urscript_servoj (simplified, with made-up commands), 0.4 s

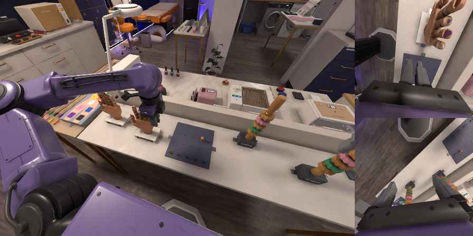R joints 168 69 57 116 66 155 -167, 320 -300 395, 0 0 -100, 50 87 0, 94. L joints 126 64 69 126 -34 -112 8, 395 223 211, 0 1 -100, 100 5 0, 13. Torso joints 685. Base. Camera 123 26 617, 61 22 -76, 34 -94 0
right: servoj([2.9340, 1.2045, 0.9976, 2.0323, 1.1479, 2.7100, -2.9144])
right: rq_move(0)
left: servoj([2.2066, 1.1126, 1.2068, 2.1908, -0.5944, -1.9481, 0.1425])
left: rq_move(221)
set_torso([0.685])
set_base([0.000, 0.000, 0.0000])

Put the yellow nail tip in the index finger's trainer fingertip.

left: servoj([1.9690, 0.9404, 1.1747, 2.2830, -0.9460, -1.6355, 0.2479])
set_base([0.000, 0.000, 0.0001])
